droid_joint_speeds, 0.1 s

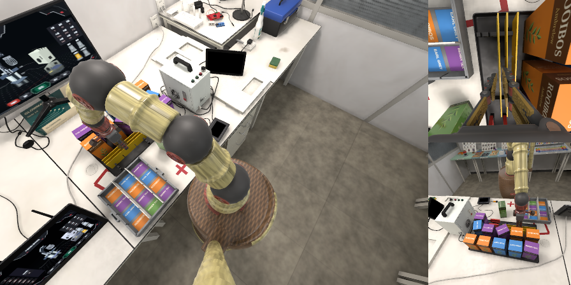R joints -5 33 29 81 0 37 100, 656 51 83, 0 0 -100, 100 -10 0, 13. Torso joints 234. Base. Camera 13 138 955, 23 -38 -89, -85 -53 1

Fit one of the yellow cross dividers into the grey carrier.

[0.01, 0.08, 0.04, -0.04, 0.00, -0.08, -0.01, 0.90, 0.000, 0.000, 0.000, 0.00]
